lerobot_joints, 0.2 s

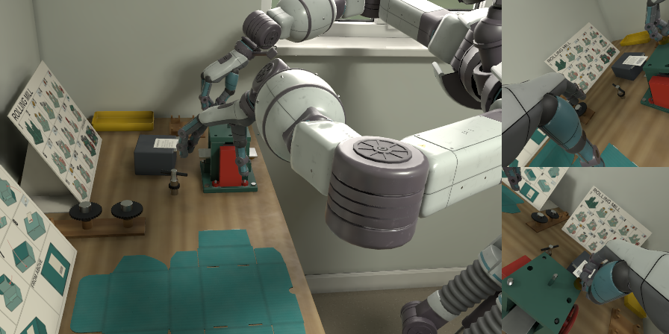R joints 132 64 -112 112 75 -46 31, 730 -263 181, 4 2 -100, 91 41 4, 0, tips 26 71 144, 33 87 154, 8 54 149. L joints 119 50 -94 126 50 -68 70, 679 81 200, 13 -4 -99, -96 25 -13, 119, tips 21 13 152, 34 -129 154, 9 -130 155. Torso joints 462. Base. Camera 504 1159 758, 8 -88 -47, -99 -11 5
{"right_j1.pos": 131.7, "right_j2.pos": 64.0, "right_j3.pos": -111.6, "right_j4.pos": 112.3, "right_j5.pos": 74.8, "right_j6.pos": -45.6, "right_j7.pos": 31.3, "right_grip.pos": 0, "right_thumb_x.pos": 26.3, "right_thumb_y.pos": 70.8, "right_thumb_z.pos": 143.7, "right_index_x.pos": 33.2, "right_index_y.pos": 87.2, "right_index_z.pos": 153.9, "right_middle_x.pos": 7.6, "right_middle_y.pos": 53.9, "right_middle_z.pos": 149.0, "left_j1.pos": 118.7, "left_j2.pos": 50.3, "left_j3.pos": -94.4, "left_j4.pos": 125.7, "left_j5.pos": 49.7, "left_j6.pos": -67.6, "left_j7.pos": 69.9, "left_grip.pos": 100, "left_thumb_x.pos": 21.0, "left_thumb_y.pos": 12.6, "left_thumb_z.pos": 152.2, "left_index_x.pos": 33.5, "left_index_y.pos": -129.1, "left_index_z.pos": 153.6, "left_middle_x.pos": 8.9, "left_middle_y.pos": -129.9, "left_middle_z.pos": 154.9, "t1.pos": 462.0, "forward.pos": 0.0, "left.pos": 0.0, "turn_left.pos": 0.0}

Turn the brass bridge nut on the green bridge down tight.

{"right_j1.pos": 131.6, "right_j2.pos": 63.9, "right_j3.pos": -111.9, "right_j4.pos": 112.2, "right_j5.pos": 75.0, "right_j6.pos": -46.1, "right_j7.pos": 30.9, "right_grip.pos": 0, "right_thumb_x.pos": 22.7, "right_thumb_y.pos": 59.1, "right_thumb_z.pos": 149.4, "right_index_x.pos": 33.2, "right_index_y.pos": 84.1, "right_index_z.pos": 153.4, "right_middle_x.pos": 8.6, "right_middle_y.pos": 58.9, "right_middle_z.pos": 152.0, "left_j1.pos": 118.7, "left_j2.pos": 50.2, "left_j3.pos": -94.3, "left_j4.pos": 125.6, "left_j5.pos": 49.8, "left_j6.pos": -67.7, "left_j7.pos": 69.9, "left_grip.pos": 100, "left_thumb_x.pos": 21.3, "left_thumb_y.pos": 12.1, "left_thumb_z.pos": 152.7, "left_index_x.pos": 33.5, "left_index_y.pos": -129.8, "left_index_z.pos": 153.9, "left_middle_x.pos": 8.9, "left_middle_y.pos": -129.7, "left_middle_z.pos": 154.9, "t1.pos": 461.7, "forward.pos": 0.0, "left.pos": 0.0, "turn_left.pos": 0.0}
